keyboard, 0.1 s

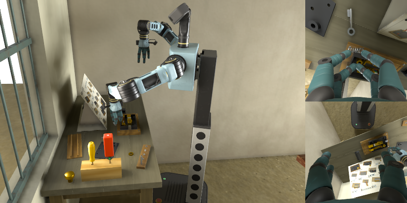R -50 407 1647, 0 100 0, -22 0 -98, 112, tips 19 -66 131, 19 66 131, -19 66 131, -19 -66 131. L -204 735 1367, 9 99 5, -46 0 89, 22, tips 19 19 130, 19 -19 130, -19 -5 131, -19 6 130. Base. Camera 830, 1 40 92, 100 -2 0

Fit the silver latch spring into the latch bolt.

L> d8 r1 w22 e4 x15
